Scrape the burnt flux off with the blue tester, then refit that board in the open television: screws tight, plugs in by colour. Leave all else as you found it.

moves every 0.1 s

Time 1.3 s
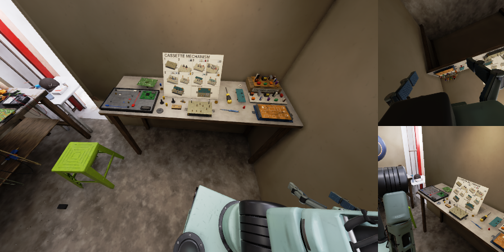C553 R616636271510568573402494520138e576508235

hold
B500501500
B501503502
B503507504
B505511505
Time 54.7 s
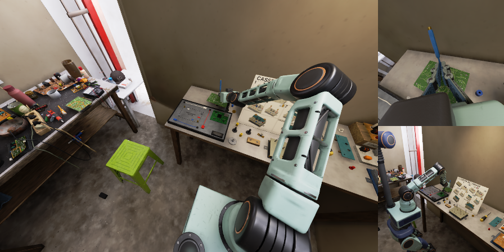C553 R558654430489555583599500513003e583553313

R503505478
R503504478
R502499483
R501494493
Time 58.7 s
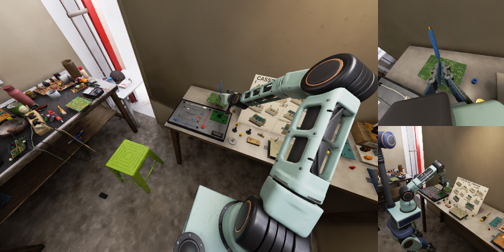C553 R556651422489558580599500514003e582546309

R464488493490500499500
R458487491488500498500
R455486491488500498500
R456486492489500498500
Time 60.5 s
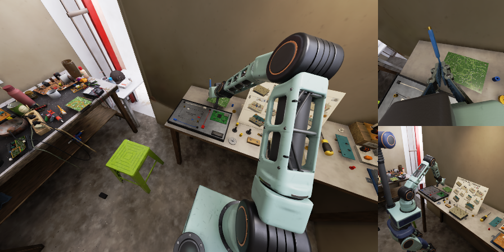C553 R541647425490567574599500513003e558537312

R530513521513500502500
R527511518511500502500
R520509512508500501500
R512510501505500500500
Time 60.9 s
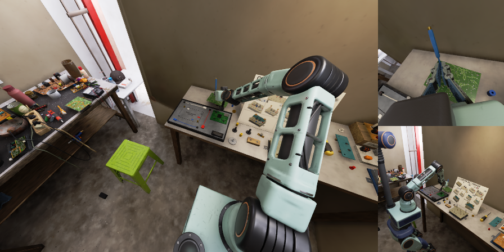C553 R551652431489556582599500513003e576549315

R505513491
R502508486
R502507482
R502507480
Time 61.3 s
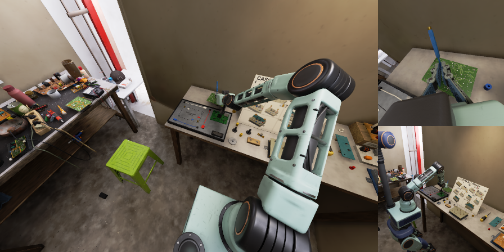C553 R552653426489553584599499514003e580551313

R503506481e507495493
R502501484
R501495492
R498495517
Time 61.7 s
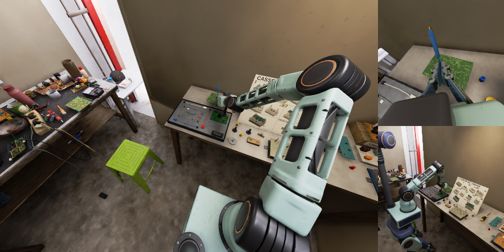C553 R552652422489555583599500514003e582547310

R495498536
R496507525
R500511499
R502507485
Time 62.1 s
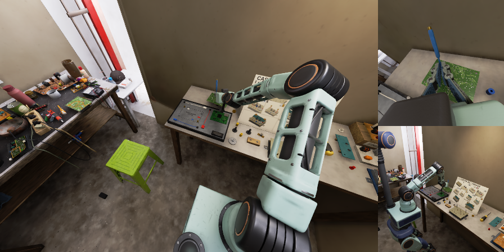C553 R551653430489553584599499514003e579552315

R503507482
R503507480
R502506481
R502501484
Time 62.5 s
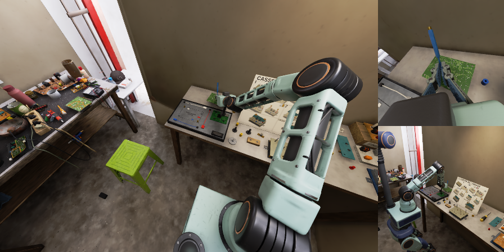C553 R552653423489553584599499514003e581549312

R500494488497500500500
R488489492494500500500
R473486494490500499500
R462485494486500497500
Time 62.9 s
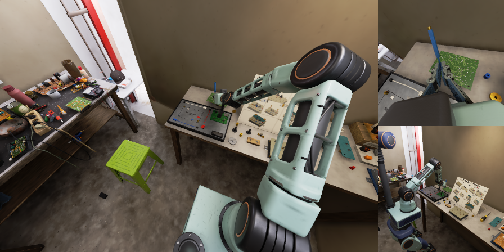C553 R545649419489562577599500514003e574541310

R456481493484500497500
R459481493485501498500
R468484495488501498500
R482491498494500499500
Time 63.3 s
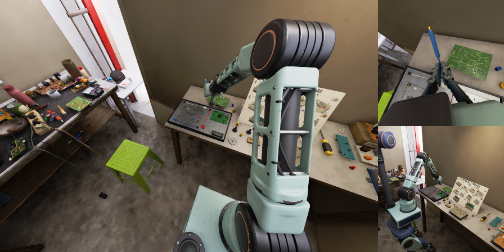C553 R531642417491576565599500513003e545530308

R493496500
hold
hold
hold
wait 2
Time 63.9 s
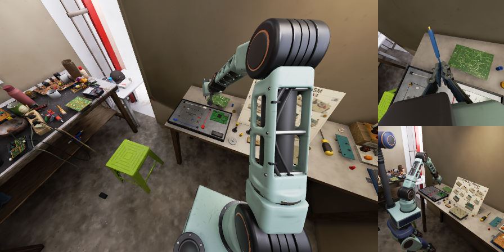C553 R529641417492577564599500513003e542529307

R511500490499502501500
R522499479498504503500
R531496470498504504500
R537497464497505505500
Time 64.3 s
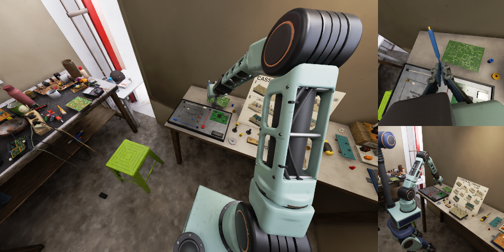C553 R535641411492577563600503509003e549525303

R539497462496506505500
R540497462496507505500
R539497462496507505500
R539497462497507505500
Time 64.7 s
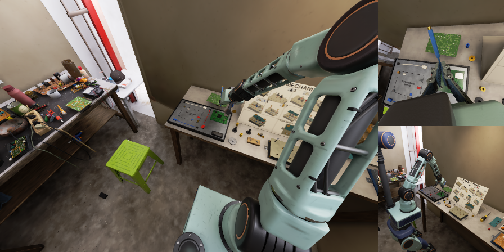C553 R554640392492580560599511498003e564519291

R540497462496507506500
R540497463496507506500
R540498462496508505500
R539498462497508505500
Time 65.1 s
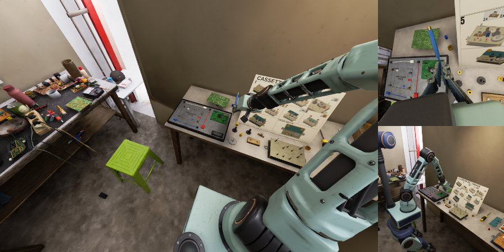C553 R571638376492582556597518486003e576516277

R540498462496508505500
R541498462496509506500e509494471
R540498462496509506500e505494473
R540497462496509505500e504494475
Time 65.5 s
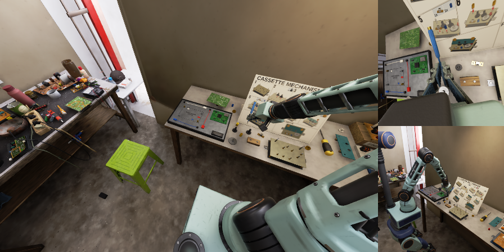C553 R586638361492584553593525475003e582514263

R540498462495510505500
R540498462495510505500
R541499462495510505500
R540499463495511506500
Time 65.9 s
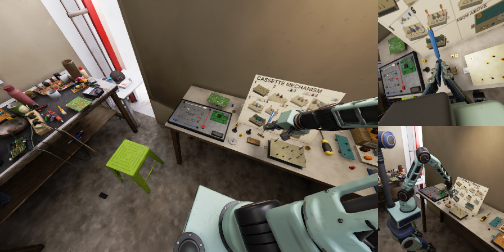C553 R606637343493587548586530458003e583512255

R541499463495512506500
R542499463495512505500
R542499464495513506500
R542500464494514506500
